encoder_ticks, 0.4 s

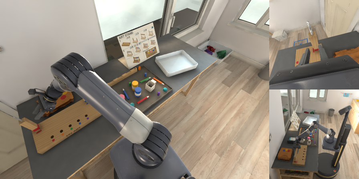R joints -28 62 66 72 55 -118, 530 445 168, -10 83 -55, 99 14 4, 31. Torso joints 527. Base. Camera 5 117 784, 51 -31 -80, -52 -86 0
1732,2751,2797,2871,2674,700,31,527,0,0,2048

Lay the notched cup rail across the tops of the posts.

1791,2595,2848,2607,2708,769,31,527,0,0,2048
